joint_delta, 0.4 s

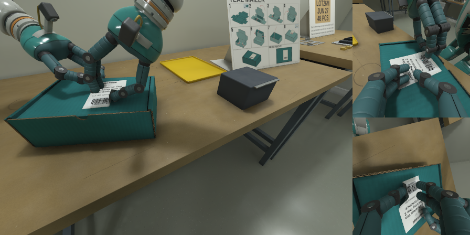R joints 80 26 -66 81 102 -60 -33, 432 136 107, -21 62 -76, 2 77 63, 18, tips 0 -18 145, 12 17 147, -12 17 146. L joints 65 56 -57 63 136 -85 -3, 491 194 103, -27 -79 -55, -96 27 8, 6, tips 0 12 145, 12 -11 147, -12 -10 146. Torso joints 474. Base. Head 0 40. Camera 191 0 235, 77 0 -64, 0 -100 0

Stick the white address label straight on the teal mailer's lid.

R610462419499414451555502t500500500i500501500m500501500 L498495494495491503499508t500501500i500501500m500483505 T499 B500500500 E499500
